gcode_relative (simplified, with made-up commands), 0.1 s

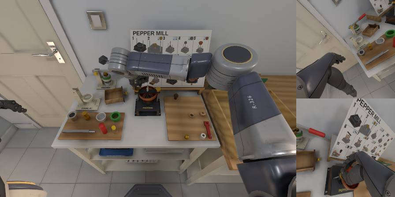R 562 57 158, 2 2 -100, 90 -43 1, 6, tips 23 44 118, 23 66 127, 7 63 125, -10 41 62, -21 39 56. L 328 480 197, 0 0 -100, -100 0 0, 96, tips 15 12 123, 21 -106 124, 4 -106 125, -13 -107 122, -28 -104 102. Base. Head 0 49. Camera 113 3 578, 66 0 -75, 0 -100 0

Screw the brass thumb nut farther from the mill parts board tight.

T1 G91 G1 X0.0 Y0.0 Z0.0 A0.0 B0.0 C0.0 S38.2
T1 M100 (thumb) -2.1 -4.1 0.2
